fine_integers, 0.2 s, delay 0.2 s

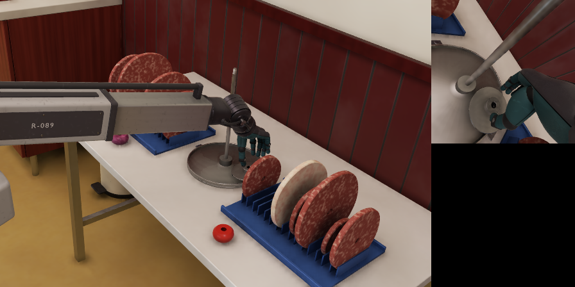R 779 -350 66, 0 -11 -99, 100 -2 0, 56, tips 15 12 122, 21 83 123, 4 83 123, -13 84 119, -28 85 106. Base. Camera -418 -869 886, 76 40 -52, 51 -86 7
77861,-35009,6581,21807,21437,-1248,5630,1536,1195,12221,2070,8314,12270,386,8335,12271,-1258,8416,11936,-2830,8507,10558,0,0,0

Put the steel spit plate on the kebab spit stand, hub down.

77623,-34894,5523,21848,21536,-1529,5637,1541,1201,12222,2064,8316,12253,328,8316,12297,-1263,8360,11928,-2825,8506,10513,0,13,0
